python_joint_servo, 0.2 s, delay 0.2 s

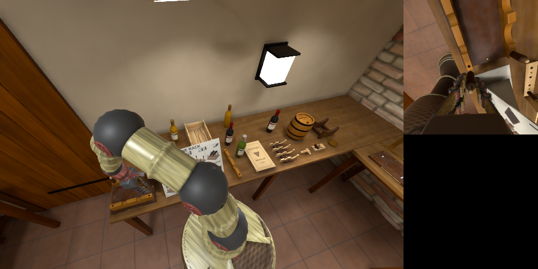R joints -14 22 38 91 -11 43 -20, 499 78 981, -20 -18 -96, 68 -74 0, 20. Torso joints 379. Base. Camera 29 135 1867, 42 -50 -76, -76 -65 0
arm.servo_j([-0.239, 0.387, 0.660, 1.594, -0.192, 0.744, -0.346])
arm.gripper.move(0.020)
torso.move(0.379)
base.move(0.000, 0.000, 0.000)

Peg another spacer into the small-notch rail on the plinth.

arm.servo_j([-0.247, 0.426, 0.686, 1.581, -0.194, 0.689, -0.329])
arm.gripper.move(0.000)
